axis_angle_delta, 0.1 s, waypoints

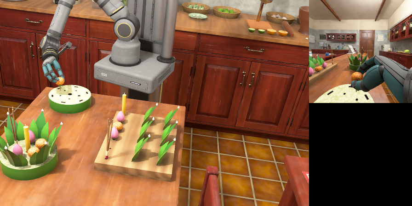R 439 -86 109, 27 77 -58, 93 -4 38, 26, tips 13 19 104, 17 56 105, 4 58 105. Camera 1354 632 678, -82 -29 -49, -39 92 9

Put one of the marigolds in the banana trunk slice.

position: -0.1 -0.2 -1.0; rotation: -0.57 0.11 -0.82 0.2; gripper: 1.1; thumb: 0.1 0.6 -0.1; index: 0.0 -0.4 -0.1; middle: -0.1 -0.1 0.0
